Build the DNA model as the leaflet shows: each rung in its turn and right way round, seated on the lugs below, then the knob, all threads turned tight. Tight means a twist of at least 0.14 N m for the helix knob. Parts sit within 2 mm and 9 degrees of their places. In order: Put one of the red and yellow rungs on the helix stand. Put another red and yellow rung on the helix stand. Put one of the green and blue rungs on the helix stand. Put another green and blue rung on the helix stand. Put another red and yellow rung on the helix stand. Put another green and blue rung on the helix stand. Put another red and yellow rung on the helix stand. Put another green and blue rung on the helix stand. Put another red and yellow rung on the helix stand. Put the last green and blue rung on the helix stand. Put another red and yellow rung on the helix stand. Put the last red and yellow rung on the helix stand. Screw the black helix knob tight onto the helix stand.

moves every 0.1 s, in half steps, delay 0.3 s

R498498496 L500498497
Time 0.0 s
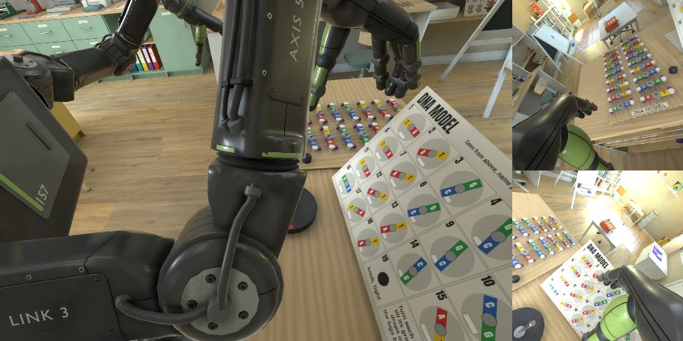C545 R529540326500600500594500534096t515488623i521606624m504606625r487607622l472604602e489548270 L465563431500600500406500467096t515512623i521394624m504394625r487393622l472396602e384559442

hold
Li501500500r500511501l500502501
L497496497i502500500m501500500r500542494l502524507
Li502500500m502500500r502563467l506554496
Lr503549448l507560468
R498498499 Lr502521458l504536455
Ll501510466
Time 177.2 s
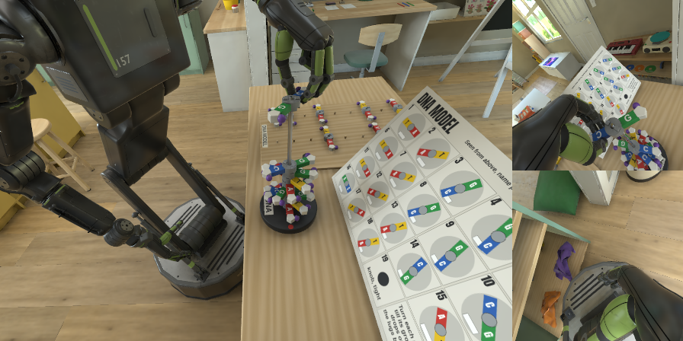C545 R419689354554547570513577437096t515488623i521606624m504606625r487607622l472604602e346587349 L514549344495599489417502555011t515465623i524439624m506438624r489457556l478458551e523499436

L502584501e509544492
L500588500500504500500t502483494e508546491
L500582500
L502566501
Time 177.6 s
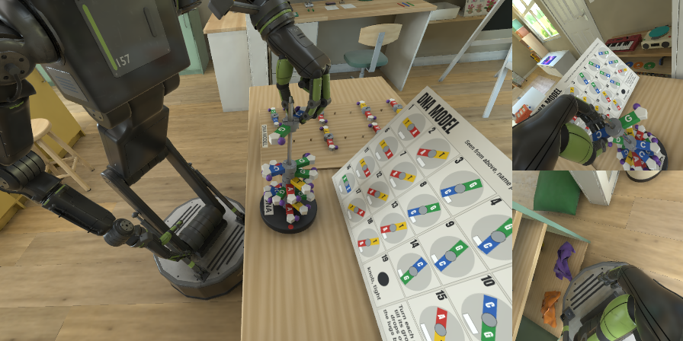C545 R419689354554547570513577437096t515488623i521606624m504606625r487607622l472604602e346587349 L514562344494599489417501556011t515465623i524439624m506438624r489457556l478458551e524503435

L502548501
L499530502501498498500
L499516502501496498500
L497506503500492500500
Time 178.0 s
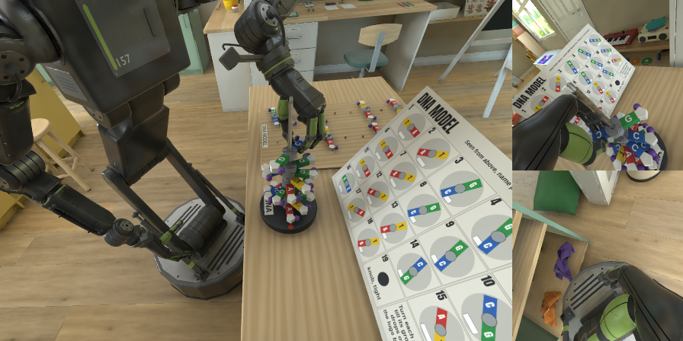C545 R419689354554548570513577437096t515488623i521606624m504606625r487607622l472604602e346587349 L514578344494599489418501557011t515465623i524439624m506438624r489457556l478458551e526513433

L497502503500488500500
L497500503500488500500
L497500503500492500500
L500500503500502500500
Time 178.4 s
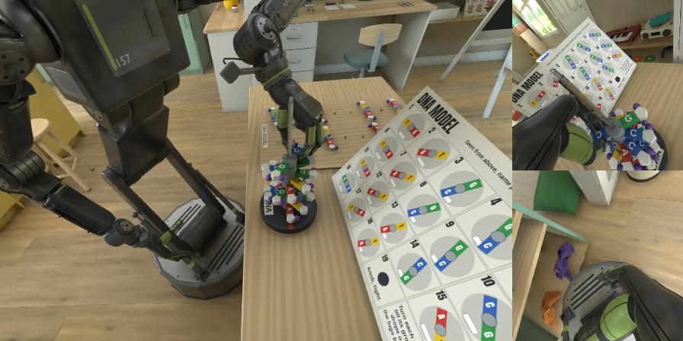C545 R419689354554547570513577437096t515488623i521606624m504606625r487607622l472604602e346587349 L513581344495599490416501554011t515465623i524439624m506438624r489457556l478458551e526516432

L503500500500510500500
hold
L502498501500504500500
hold
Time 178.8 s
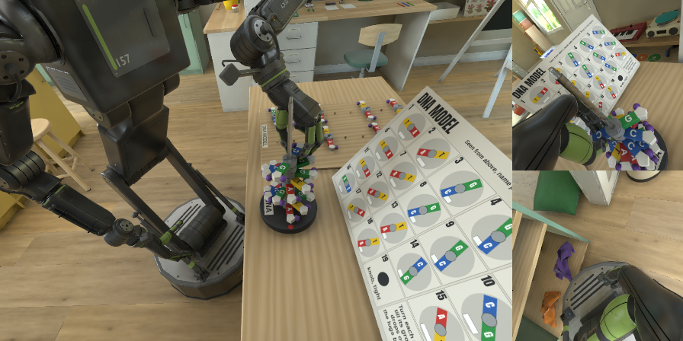C545 R419689354554547570513577437096t515488623i521606624m504606625r487607622l472604602e346587349 L513582344495599490415501553011t515465623i524439624m506438624r489457556l478458551e526516431

hold
Lt502487496i499507498m500506498
Lt501495498i500502499m500502499
L500494503t500501500i500499500m500499500
L502478504t500503500i500497500m500497500e499480504
L505460510t500505500i500495500m500495500
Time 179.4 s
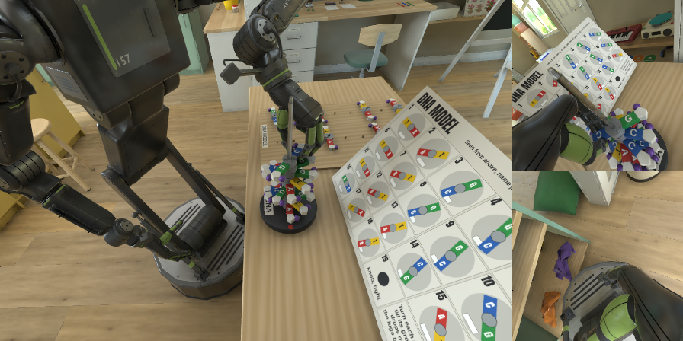C545 R419689354554547570513577437096t515488623i521606624m504606625r487607622l472604602e346587349 L514582344495599490416501555011t515465623i524439624m506438624r489457556l478458551e526516431

L514446526500496500500t499508500i500493500m500494500r500500503l500501501
L526444544500492500500t500507501i500496501m500496501r500501504l501502505
L540460564500490500500t500504501i500498501r500502507l500501504
L552482580500488500500r500501504e497490588
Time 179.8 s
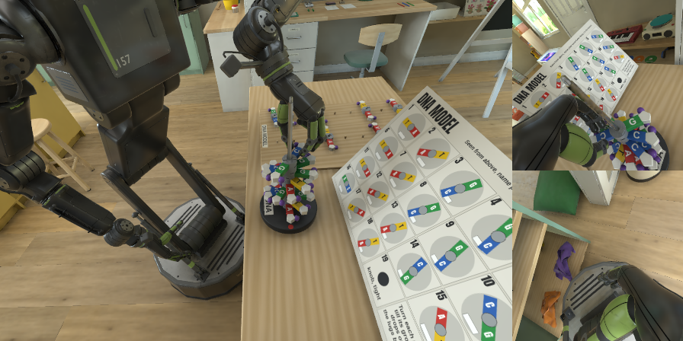C545 R419689354554548570513577437096t515488623i521606624m504606625r487607622l472604602e346587349 L514578345495599490416501554018t515468623i524436625m507435624r489457556l478458551e526513433

L560506587500486500500r500499503l500500502e495504594
L561524588502486501500r500500502l500500503e490516590
L561532585502488501500r500500502l501500502e486522583
L559532584502488501500l501500502e481520579
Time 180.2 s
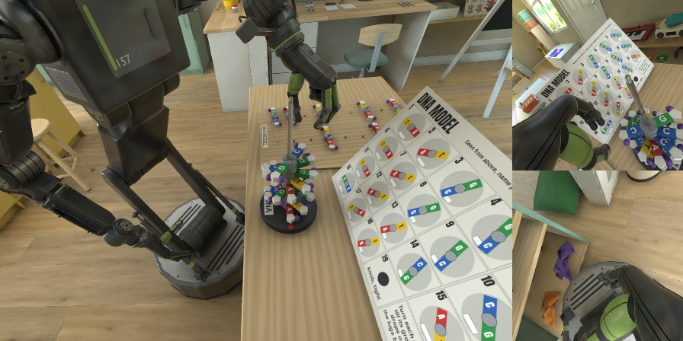C545 R419689354554547570513577437096t515488623i521606624m504606625r487607622l472604602e346587349 L523569357496599489412502548029t515475624i524431625m507431625r490459562l478460555e526509447

L559530584501488498500r500500501e477518578
L558532585501486498500r500501501e475520568
L559534584501486498500l500501501e473520564
L558532583500488500500r500501501e470516562
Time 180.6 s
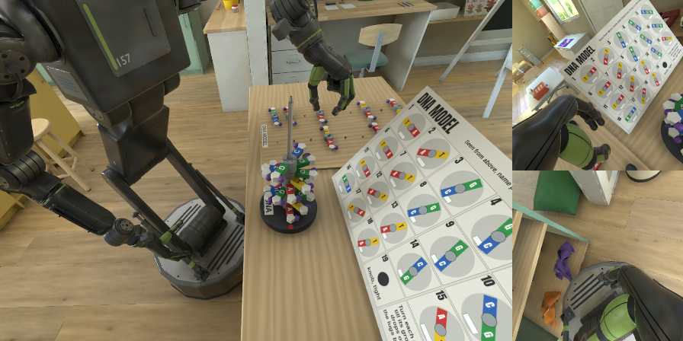C545 R419689354554548570513577437096t515488623i521606624m504606625r487607622l472604602e346586349 L536575375496599489408500539029t515475624i524431626m507431625r490459565l478460558e523513466

L558532583500488500500i500499500e470516556
L559530584501486498500e472514547
L559532584503486500500e473512543
L558532583502486501500e475510534
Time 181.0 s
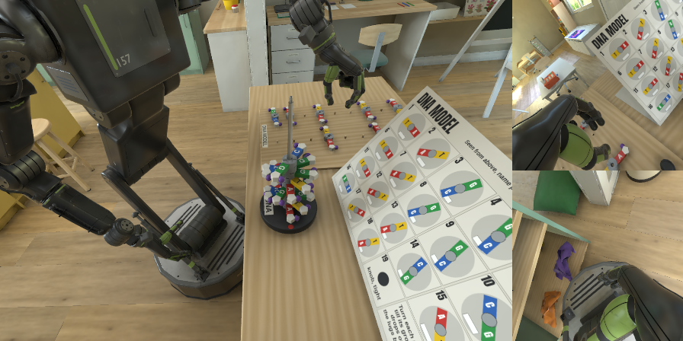C545 R419689354554548570513577437096t515488623i521606624m504606625r487607622l472604602e346587349 L549583393497599490405501530029t515475624i524431626m507431625r490460566l478461560e517517481

L559532581500486500500
L559530581501488498500
L558532583501488498500
L559532581501486498500
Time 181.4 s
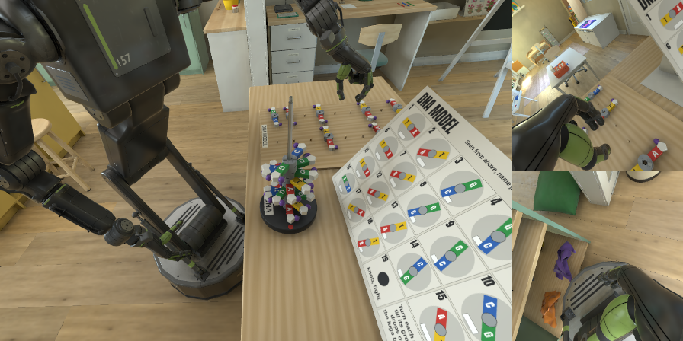C545 R419689354554548570513577437096t515488623i521606624m504606625r487607622l472604602e346587349 L564591414498599490402500519029t515475624i524430626m507431625r490460566l478461560e510520491

L558534580500484500500
L555536574500484500500
L548536566501488498500e505506494
L541536557501492498500e511504488
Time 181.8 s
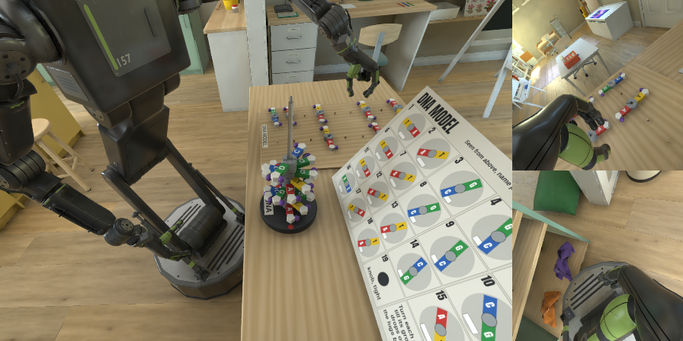C545 R419689355554548570513577437096t515488623i521606624m504606625r487607622l472604602e346587349 L576598429499600490401500511029t515475624i524430626m507431625r490460566l478461560e508522494

L530532542501494498500
L520528528501494498500
L509514514
L502502504
